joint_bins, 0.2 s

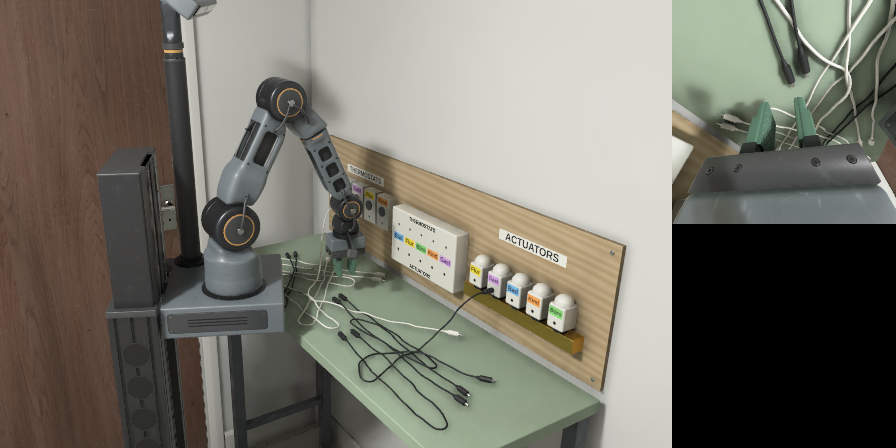R joints -24 20 134 8 25 -88, 350 139 84, -1 6 -100, -97 -24 0, 27. Torso joints 576. Base. Camera 158 -1516 837, 10 93 -35, 99 -10 0

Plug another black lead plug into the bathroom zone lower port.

141 133 129 123 123 99 72 128 128 128 128
